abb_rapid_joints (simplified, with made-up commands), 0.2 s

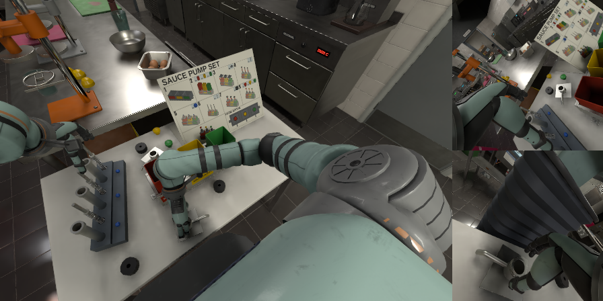R joints 42 30 -62 97 118 -105 -55, 280 -54 54, -1 0 -100, -89 45 1, 53, tips 13 6 105, 18 72 106, 4 72 105. L joints 71 47 -56 114 83 -98 88, 477 66 294, 0 0 -100, -94 34 0, 81, tips 13 10 103, 18 -89 104, 3 -90 105. Torso joints 334. Base. Head -36 51. Camera 77 -44 656, 47 -37 -80, -59 -81 3
T_ROB_R: MoveAbsJ [41.9,29.8,-61.6,97.4,118.5,-104.8,-54.7], v10, fine, tool0;
T_ROB_R: g_MoveTo 53.3;
T_ROB_R: Set_thumb [12.6,6.0,104.7];
T_ROB_R: Set_index [17.5,71.9,105.5];
T_ROB_R: Set_middle [3.5,71.9,105.2];
T_ROB_L: MoveAbsJ [70.8,46.7,-56.0,114.4,82.9,-97.7,88.0], v10, fine, tool0;
T_ROB_L: g_MoveTo 80.6;
T_ROB_L: Set_thumb [12.8,10.3,103.3];
T_ROB_L: Set_index [17.8,-89.0,104.3];
T_ROB_L: Set_middle [3.4,-89.5,105.3];
Set_torso [333.9];
Set_base [0.0,0.0,0.0];
Set_head [-35.9,51.0];

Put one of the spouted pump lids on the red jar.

T_ROB_R: MoveAbsJ [40.8,28.7,-61.8,95.2,116.8,-104.3,-56.6], v80, fine, tool0;
T_ROB_R: g_MoveTo 46.0;
T_ROB_R: Set_thumb [12.6,10.0,104.7];
T_ROB_R: Set_index [17.5,67.9,105.5];
T_ROB_R: Set_middle [3.5,66.9,105.1];
Set_base [0.1,-0.1,0.0];
